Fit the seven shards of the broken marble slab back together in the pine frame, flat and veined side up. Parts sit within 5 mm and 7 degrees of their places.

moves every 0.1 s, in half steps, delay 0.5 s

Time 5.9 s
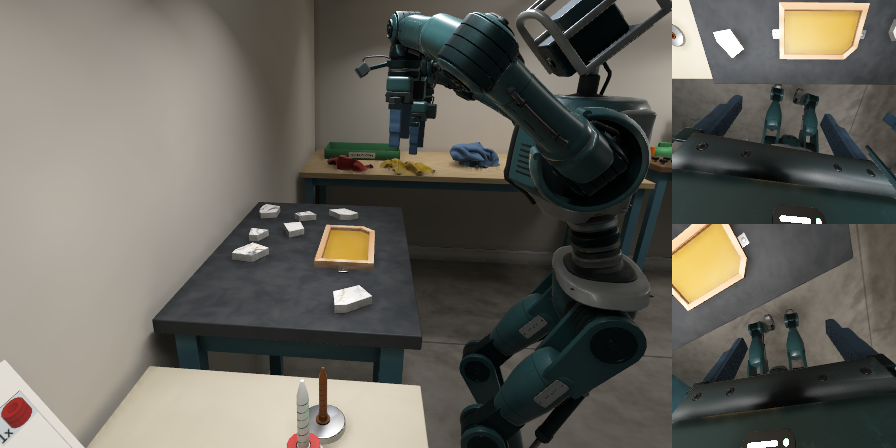C520 R555551547500600500532500595110e605509603 L534536481500600499532500595110e547494409

hold
B501500503
B503499512
B506498525
B509497537
B511496548
B514496557
B516495564
B517495569
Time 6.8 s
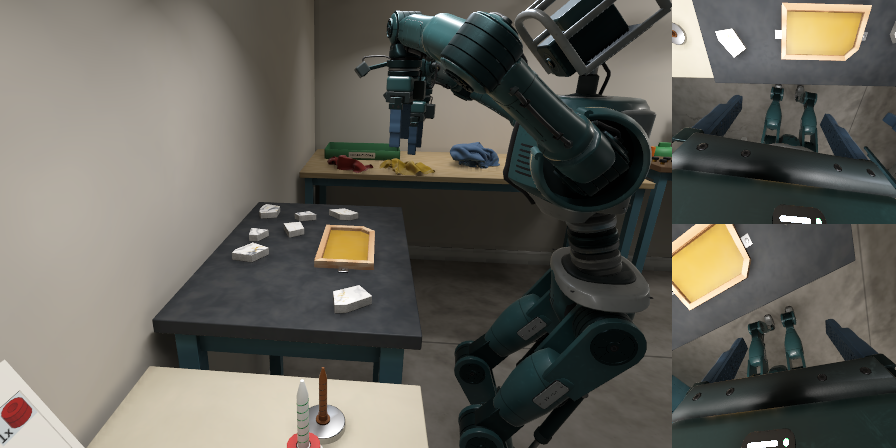C520 R553551545500600500530500595110e602509603 L534535479500600499530501595110e548494408

B518495574
B518495576
B518495576
B517495572
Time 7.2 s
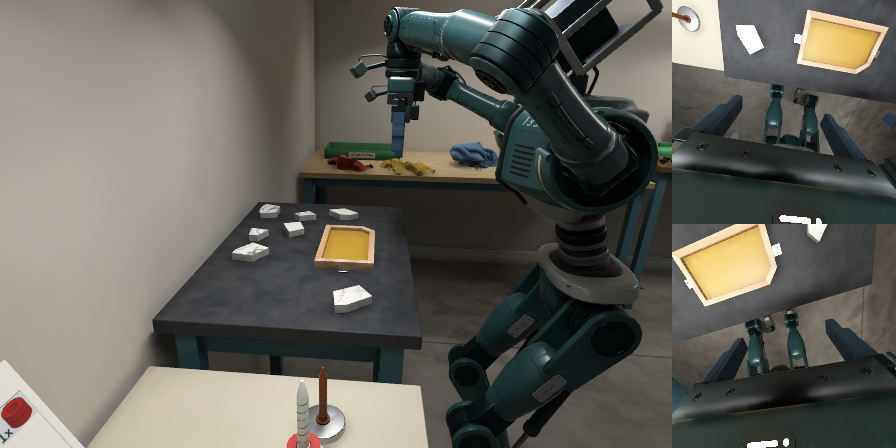C520 R542551536500600500517500599110e582509600 L531535469500600499517500598110e555494399

B517495568
B515496561
B513496553
B511497545
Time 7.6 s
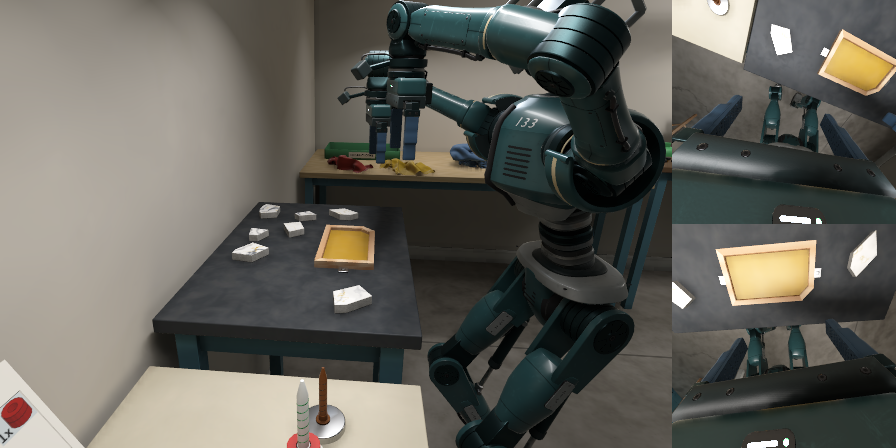C520 R523551515500600500492500600110e550509589 L530536447500600500492500600110e569494387

B508497534
B505498521
B502499508
hold
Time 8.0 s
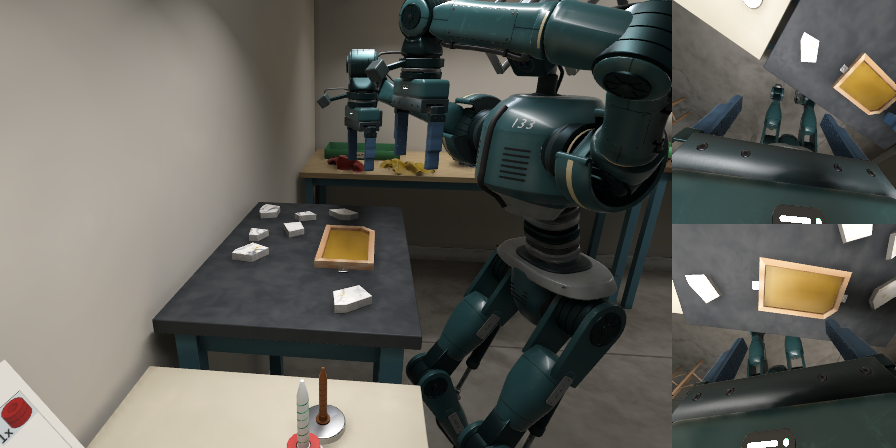C520 R513551496500600500472500596110e524509572 L533536430500600500472500596110e584494378

hold
hold
hold
R496506502500502500500 L506500495
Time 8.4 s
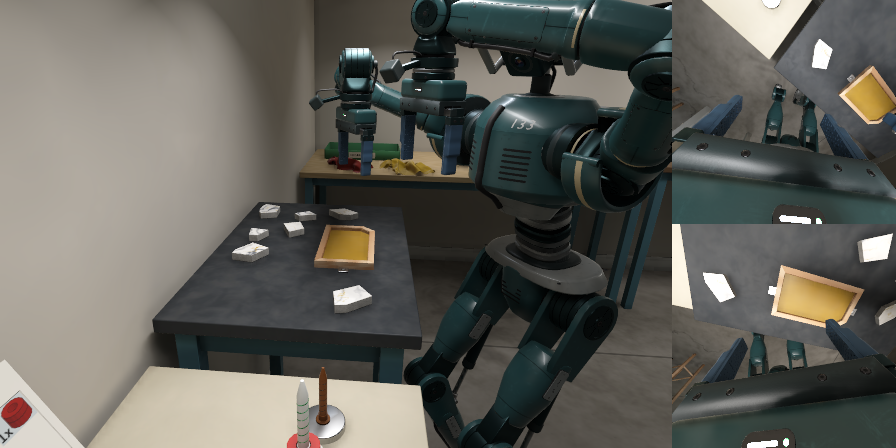C520 R510551486500600500463500593110e512509562 L536536423500600500464500593110e593494376

R492512506500508500460 L514500488
R478526518500522500500 L530500474
R460538528500536500500 L545500460
R446552540500548500500 L560500446
R435564550500560500500 L572500438e583528459
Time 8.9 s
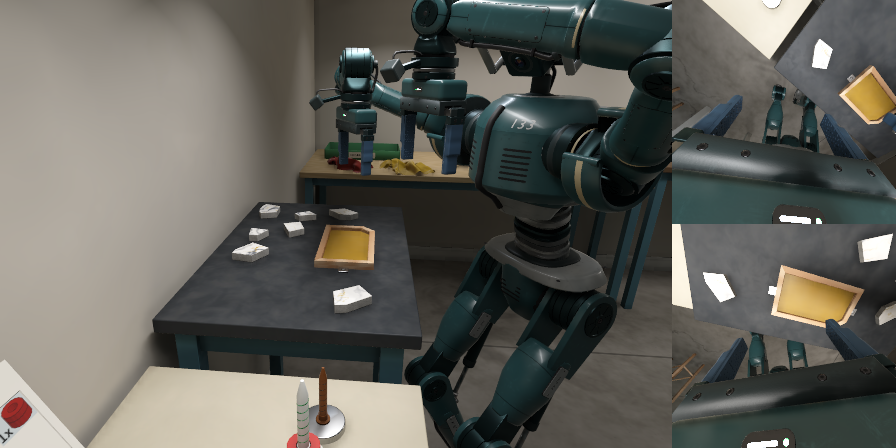C520 R510551487500600500463500593110e512509562 L536536423500600500464500593110e593494376

R428574553500566500500 L581500429500500500500
R425578555500568500500 L586500426
R425580555500568500500e508530530 L584500427
R427578556501568502500 L578500432
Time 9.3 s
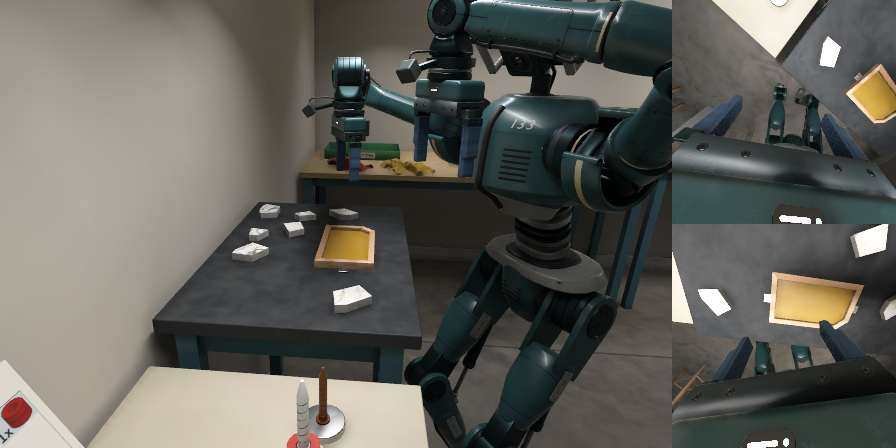C520 R506555489500600500475500597094e512512565 L541536419500600500464500593110e599496371

R425570557501568502500 L566500443
R425562555500568500500 L553500454e557526499
R425552555500568500500 L533500468e545506505
R425544555501568502500 L518500482e527500505
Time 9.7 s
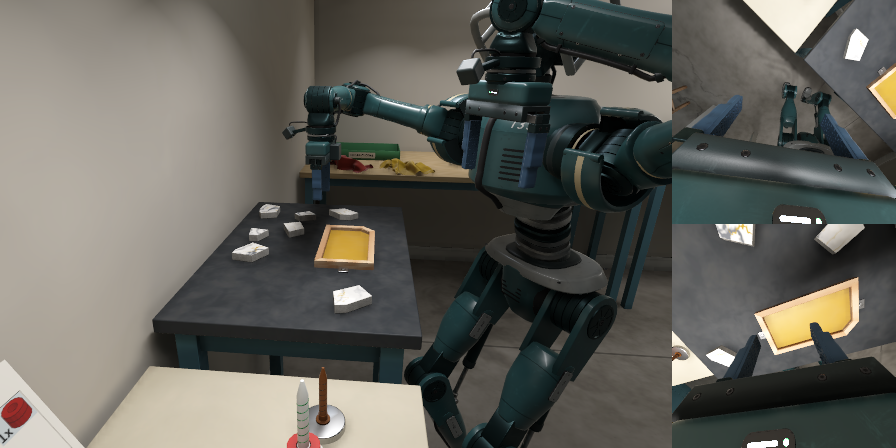C520 R489572502501600500527500596070e513521574 L560536402499600500464500593110e619505362

R426534554501566502500 L507500492
R427526551501562502500
R439518543501554502500
R453514532501542502500
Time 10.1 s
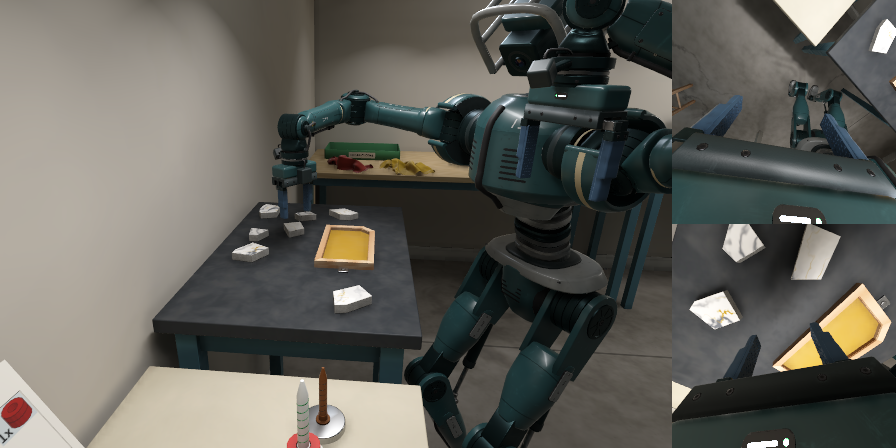C520 R472588514501600500572499569070e514527577 L574536390499600500464500593110e634515359

R471508519499526503500
R486504507500512500500
hold
R499500498
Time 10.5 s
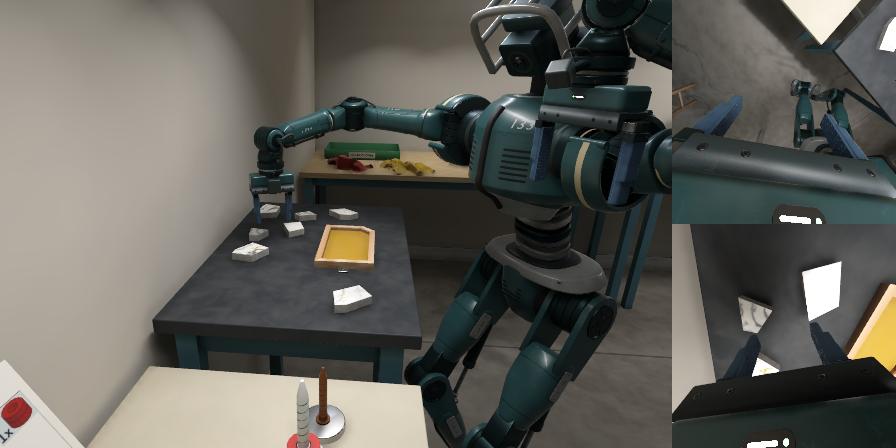C520 R456596526501600500597499525070e512531576 L577536387500600500464500593110e638515360

hold
hold
R499502498499500503496
R496504496
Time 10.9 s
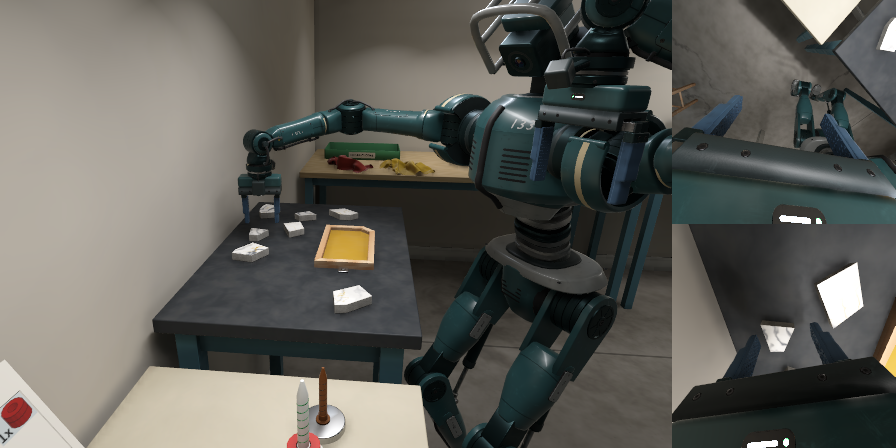C520 R449599531501600500600499503070e511532573 L577536387500600500464500593110e638515360

R495508494500498500500
R495514489
R496518491
R495518494
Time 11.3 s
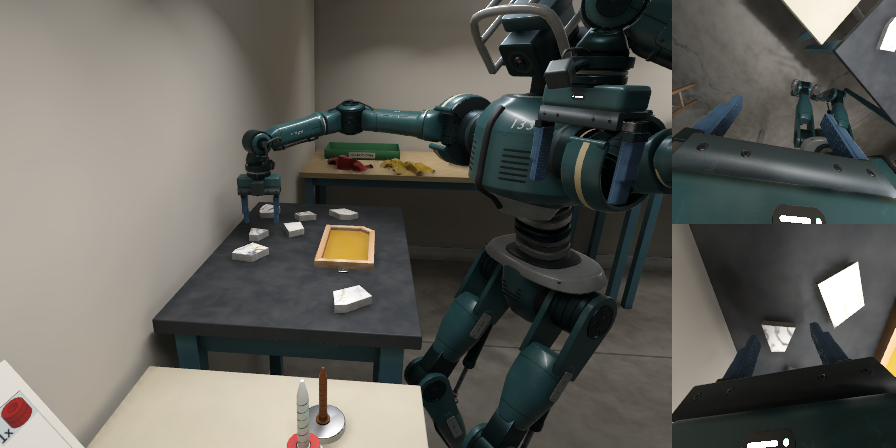C520 R449599531500600500600500503070e511532573 L577536387500600500464500593110e638515360

R496518497
R500516500500500500490
R500510500
R500506500
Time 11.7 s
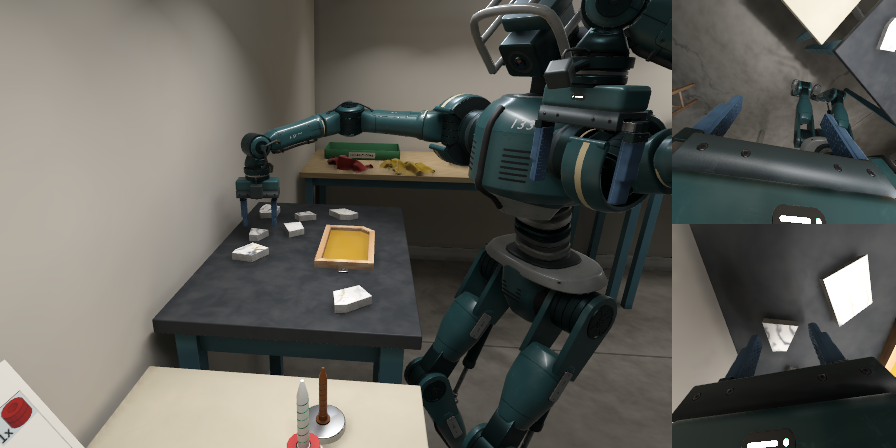C520 R448601529500600500600500504066e510533571 L577536387500600500464500593110e638515360

hold
hold
R500500500500500500490
hold
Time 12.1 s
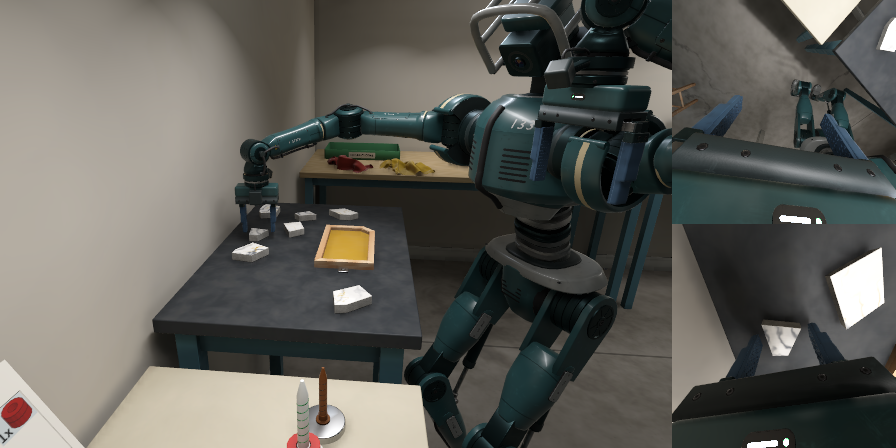C520 R447605529500600500600500504060e510535570 L577536387500600500464500593110e638515360

hold
hold
hold
hold
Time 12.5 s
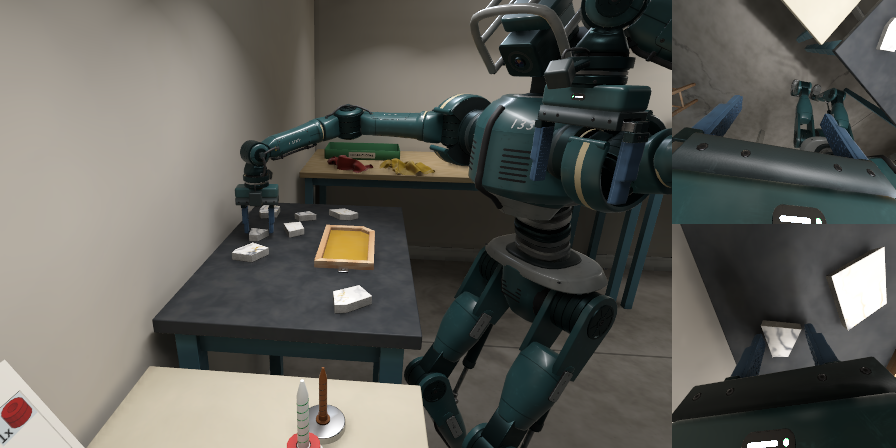C520 R447606529500600500600500504052e510535570 L577536387500600500464500593110e638515360

R500494500
R502488499
R504478498500496500500
R510468497500490500500
R526462489500474500500e509476518
R546464480500456500500e512476525
R565472473500436500500e519482535
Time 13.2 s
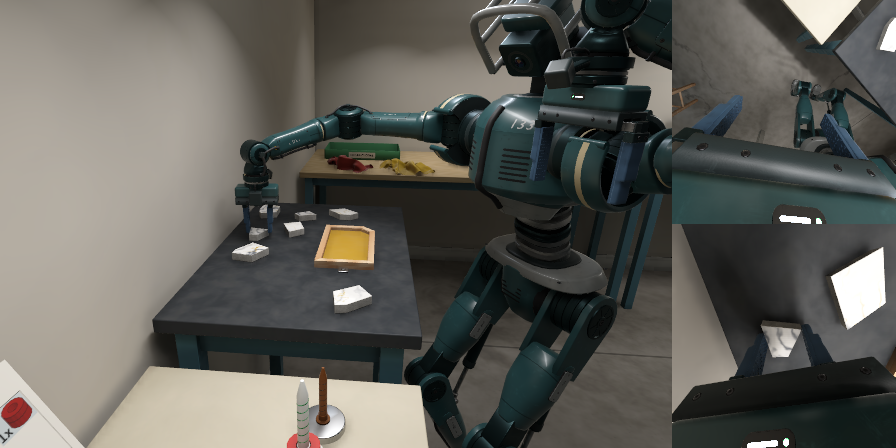C520 R447605529500600500600500504049e510535570 L577536387500600500464500593110e638515360

R580482467500422500500e519490535
R586490466499416498500e517496530
R587496464499414498500e512496521
R589500463499414498500
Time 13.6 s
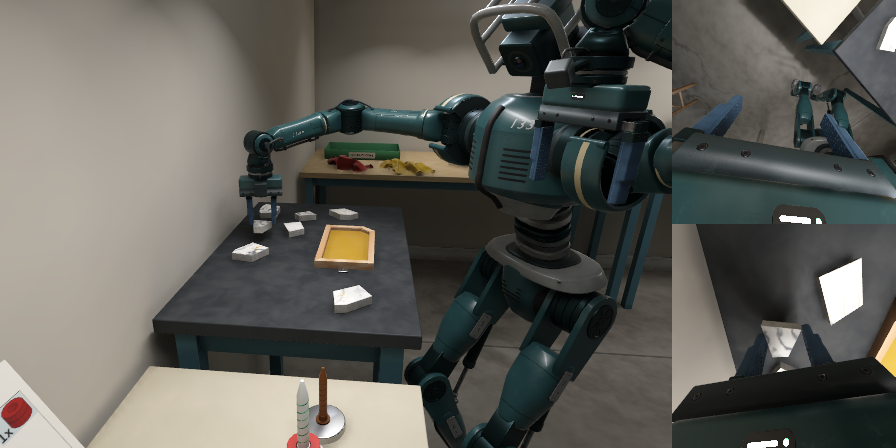C520 R452598527500600500598500518049e511532572 L577536387500600500464500593110e638515360

R589502463500414500500
R587500464500414500500
R582500466501418497500
R569504473501430497500
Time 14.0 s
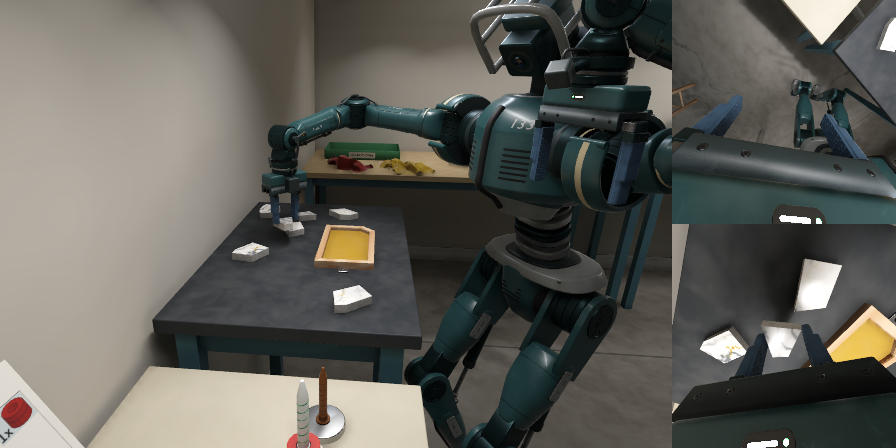C520 R469594520499600500571501570049e515529579 L577536387500600500464500593110e638515360

R554508478499446498500e496494493
R533512486499468498500e496494493
R516514492500486500500e496502493
R505516497500494500500e498512501
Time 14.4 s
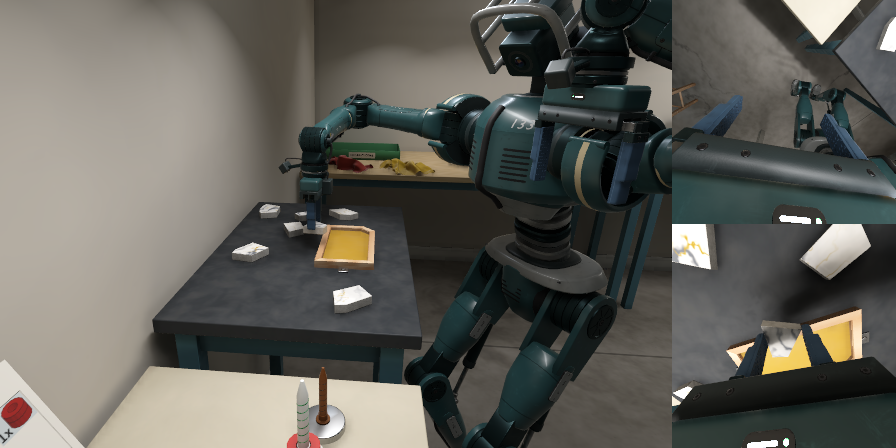C520 R488594512499600500513500599049e517529582 L577536387500600500464500593110e638515360

R500514500e499510503
R500512500e499502498
R500508500
hold
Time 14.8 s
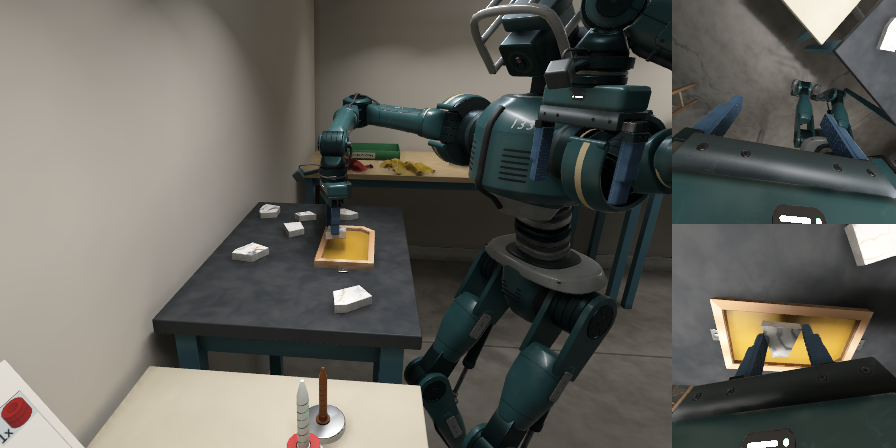C520 R498596508500600500478500598049e516529581 L577536387500600500464500593110e638515360

hold
hold
hold
hold
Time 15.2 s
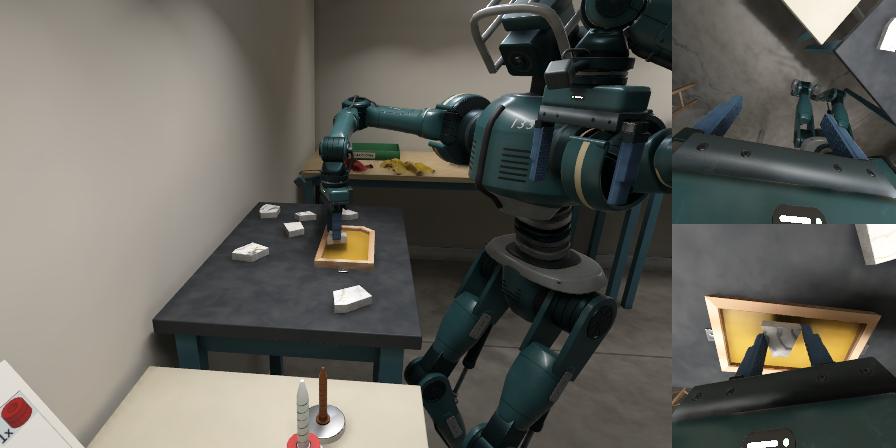C520 R499600508500600500477500597049e516530581 L577536387500600500464500593110e638515360

R496502497500502500500
R493502495
R492502493
R495502494
R498504496
R500508500
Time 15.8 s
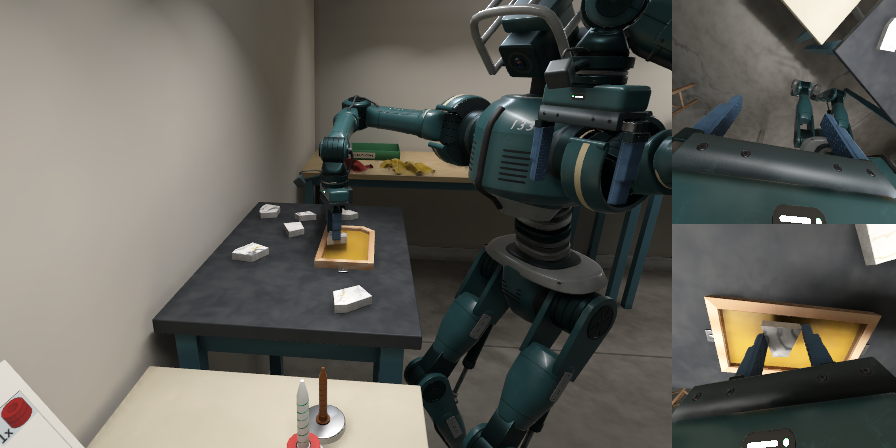C520 R498599508500600500477500597049e516530581 L577536387500600500464500593110e638515360

R500510500
R500510500
R500510500
R500510500
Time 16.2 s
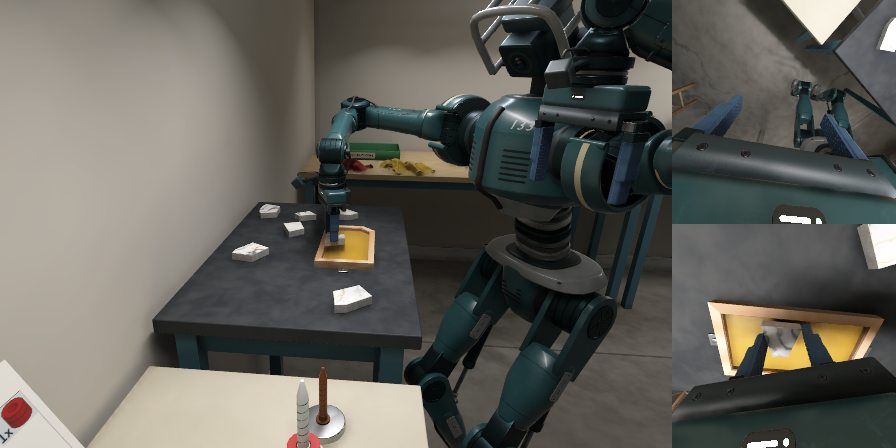C520 R497600507500600500478500598049e515530579 L577536387500600500464500593110e638515360

R500508500
R501506502
R501506502
L500500500
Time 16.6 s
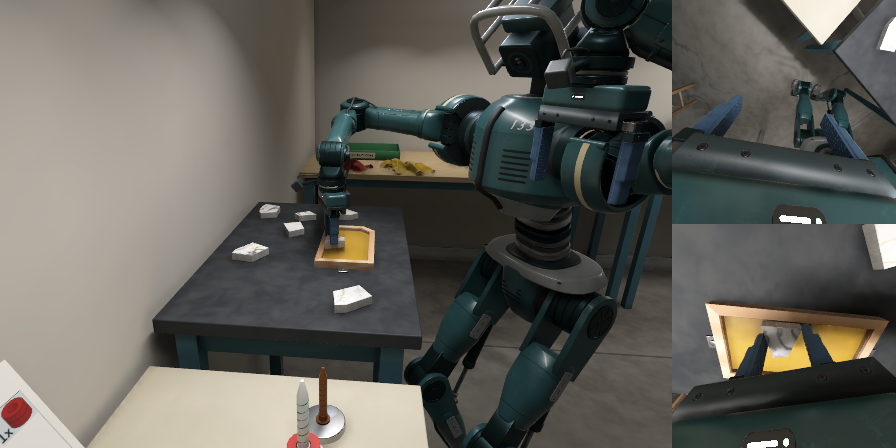C520 R497602507500600500478500597049e514531579 L577536387500600500464500593110e638515360

R500500500
hold
hold
hold
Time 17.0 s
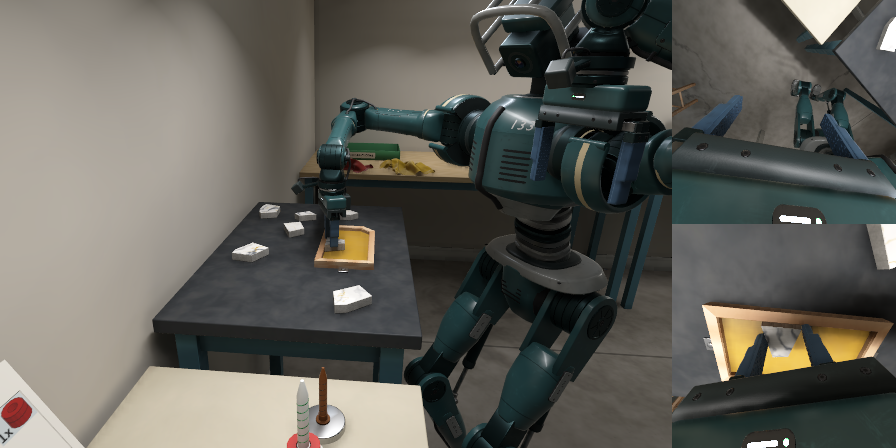C520 R497604507499600500478500597049e514532579 L577536387500600500464500593110e638515360

hold
hold
R501500502499502498507
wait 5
R500496500
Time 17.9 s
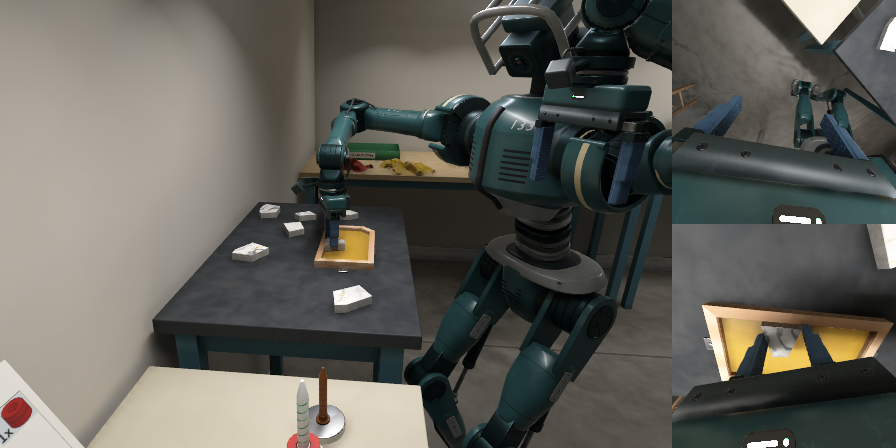C520 R497604507500600500478500598051e514532579 L577536387500600500464500593110e638515360

R500490500
R499480503502506499500
R497474508502516499514
R493472517500534500500
R490474525500552500500
R487480533500570500500
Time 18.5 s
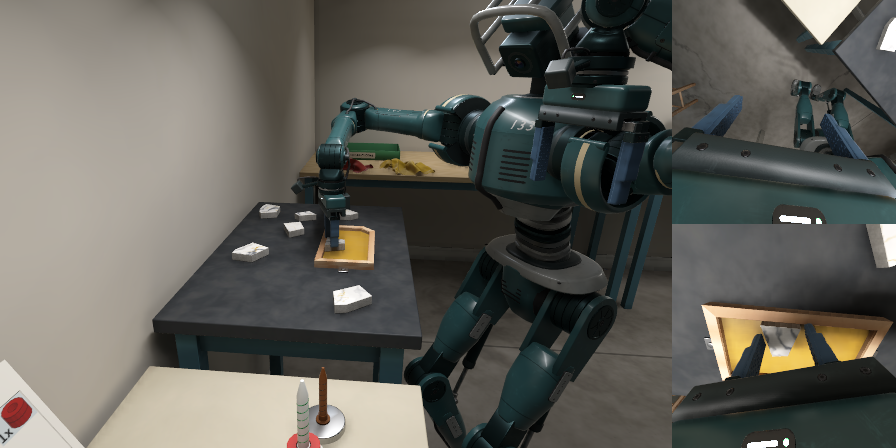C520 R497603507500600500479500598056e515532579 L577536387500600500464500593110e638515360

R488490539500582500500
R487496542500588500500e523496529
R487500542502588499500
R485500541502588499500
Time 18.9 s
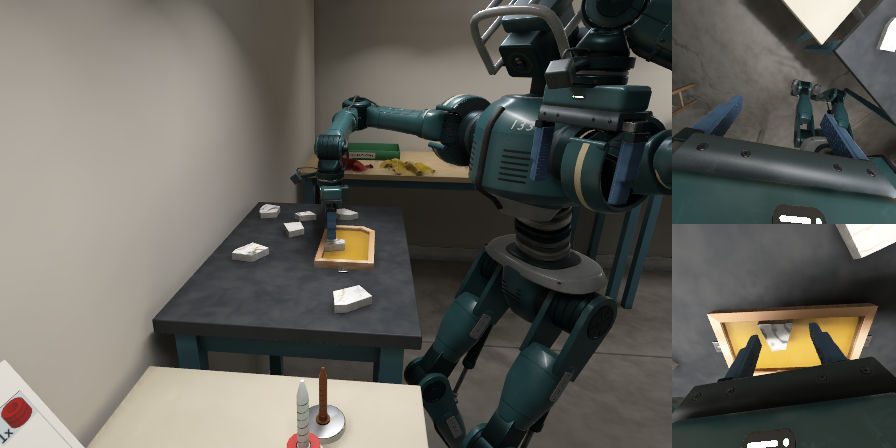C520 R496597510500600500498500600070e516530581 L577536387500600500464500593110e638515360

R485500541502588499500
R485502543502588499500
R485502543501588502500
R485500543501590502500e522500522
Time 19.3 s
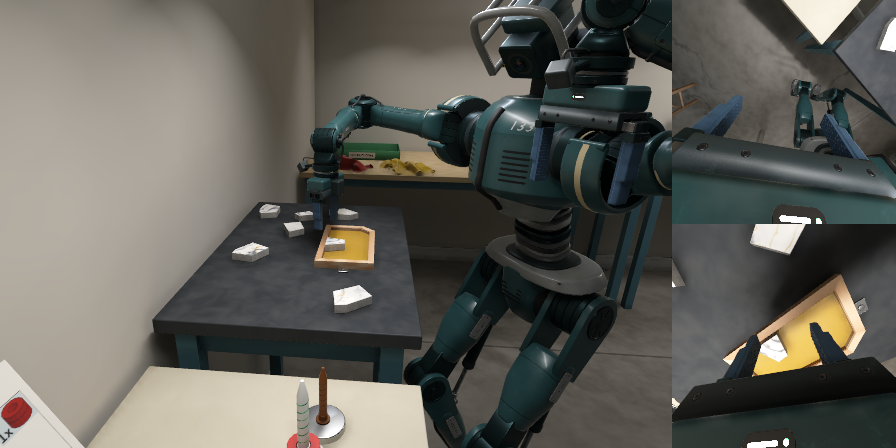C520 R493595517500600500550500587070e520530588 L577536387500600500464500593110e638516360

R485500543500590500500e521498521
R485500541500590500500
R486500540502588499500
R485500543502588499500
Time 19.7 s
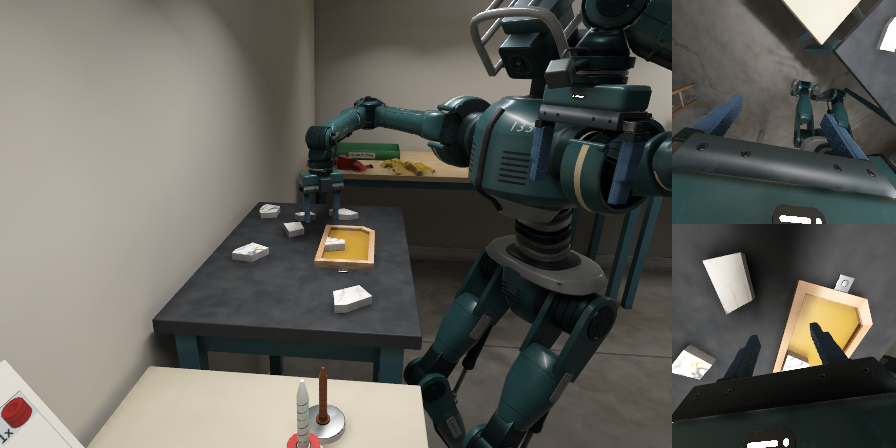C520 R490595528501600500596499528070e525531593 L577536387500600500464500593110e638516360

R485500543500588500500
R485500543502590499500
R485500543502588499500
R485500541502588499500
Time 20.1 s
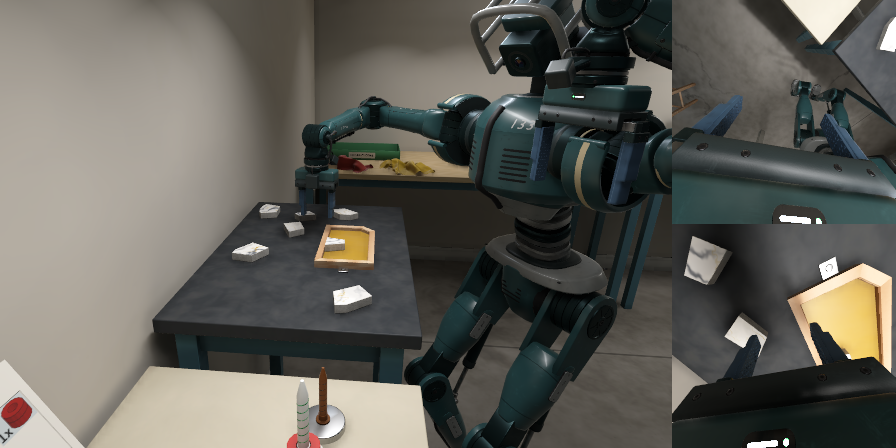C520 R486595537500600500592500461070e530532598 L577536387500600500464500593110e638515360

R485502543501588502500
R485504543501588502500
R485504543502588499500
R486508540502588499500
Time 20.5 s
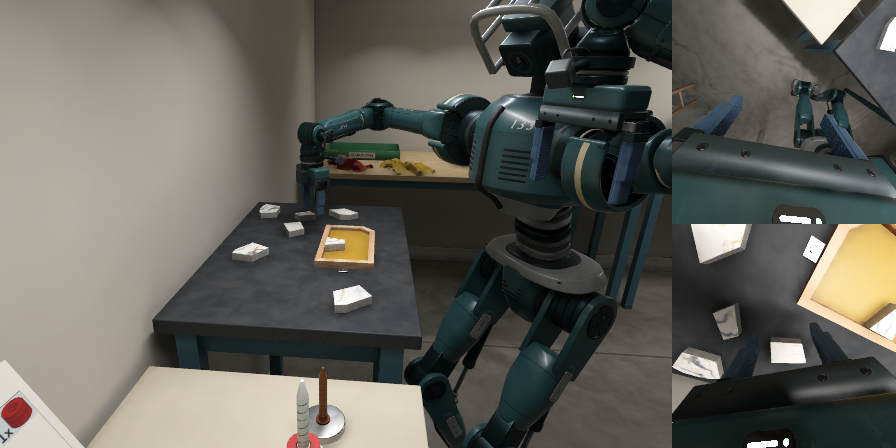C520 R483595547501600500547499412070e534533602 L577536387500600500464500593110e638515360

R485512538500584500500
R488512535500570500500
R493510526500554500500
R494508514502534499500
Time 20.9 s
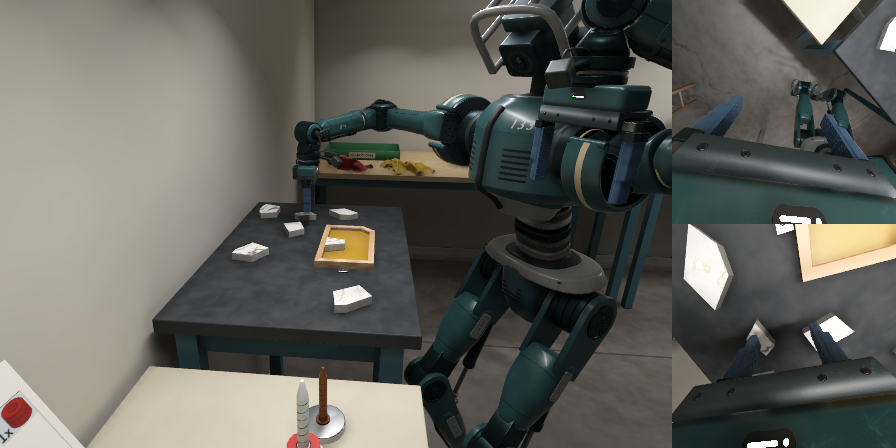C520 R480596556500600500481500402070e538534604 L577536387500600500464500593110e638515360

R496504506502516499500
hold
R501500502
hold
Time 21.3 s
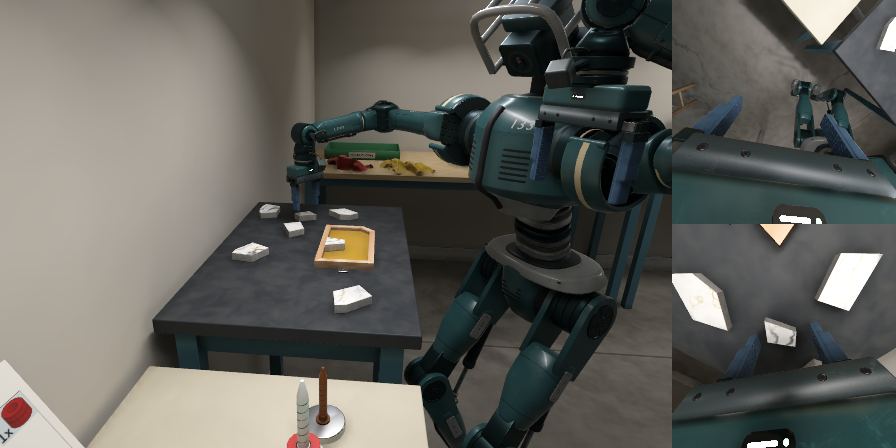C520 R477598563501600500434500425070e540535606 L577536387500600500464500593110e638515360

hold
hold
R499506503500502500496
R498512505
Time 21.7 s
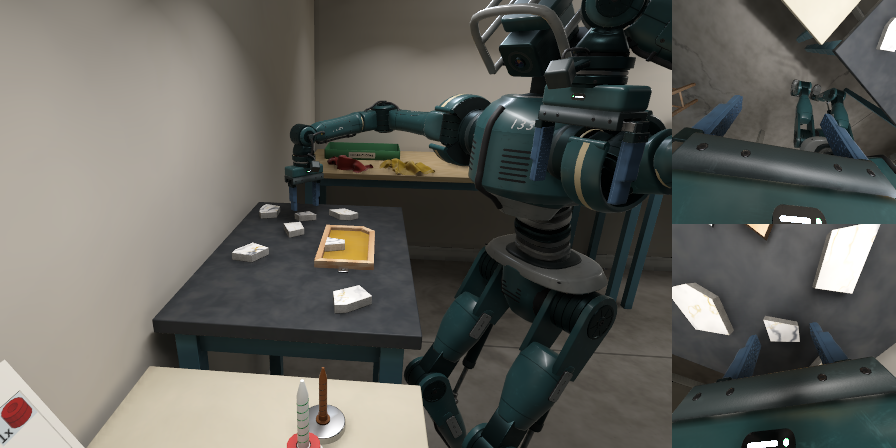C520 R476599565501600500422501437070e540536606 L577536387500600500464500593110e638515360

R496518506
R496520506499500503500
R498520505
R501518502500500500490
R500512500
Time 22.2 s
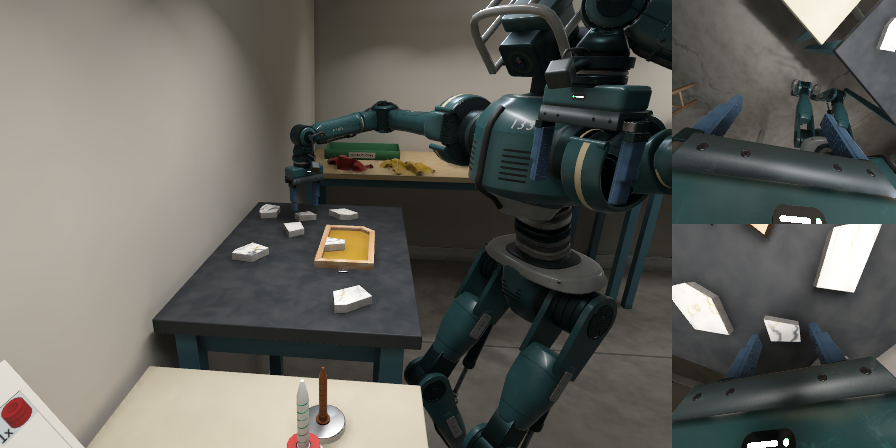C520 R476600566501600500422501438066e540536606 L577536387500600500464500593110e638515360

R500508500
R500504500
hold
R500500500500500500490
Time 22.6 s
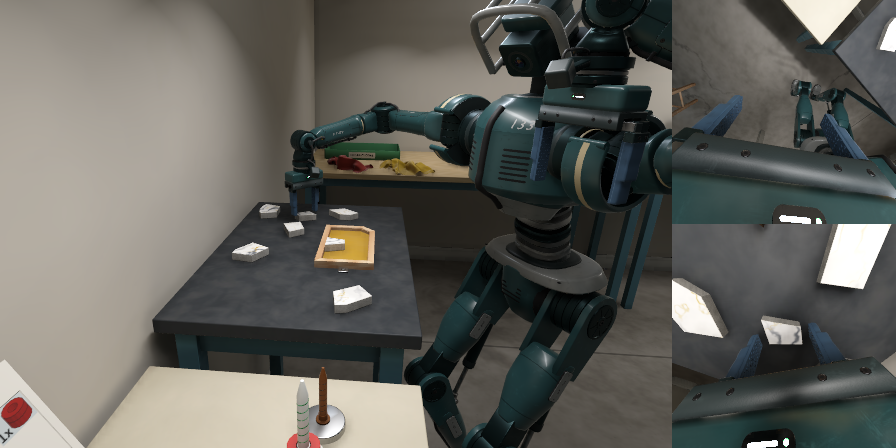C520 R476604567500600500422500438062e540536606 L577536387500600500464500593110e638515360

hold
hold
hold
hold
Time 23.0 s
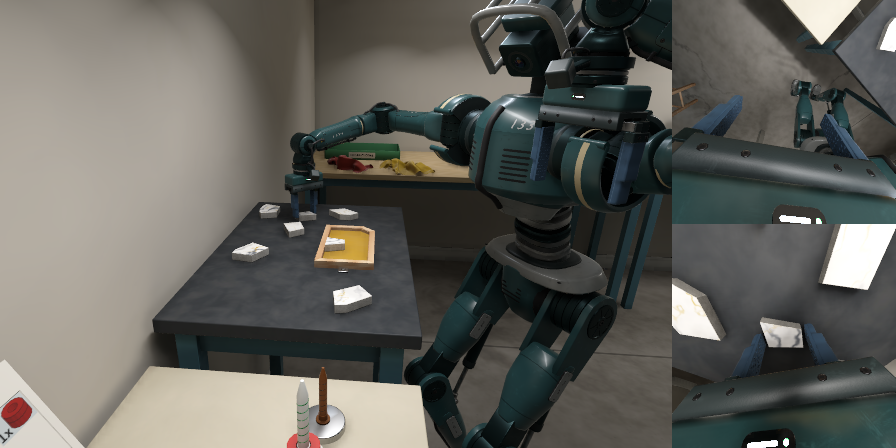C520 R476606567500600500422500438056e540536606 L577536387500600500464500593110e638515360

hold
R500494500
R500488500
R501478497500496500500
R503468492500490500500
R510462479500474500500
R514462466500456500500
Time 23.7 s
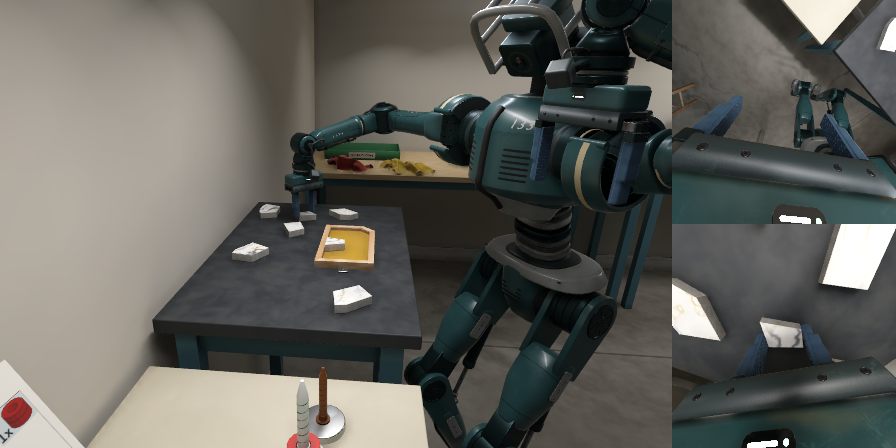C520 R476606567500600500422500438048e540536606 L577536387500600500464500593110e638515360

R521472452500438500500
R527480442500426500500
R530490438500420500500
R531496436500416500500
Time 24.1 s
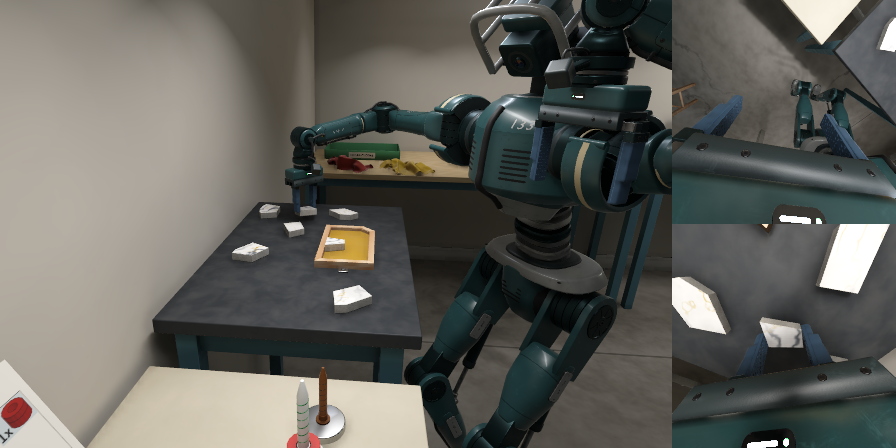C520 R476600566500600500426500433048e540536606 L577536387500600500464500593110e638515360

R531500436499416498500
R531500436499416498500e476492483 Le500500500
R532500438498416501500e474492479
R531500436498416501500e474494479
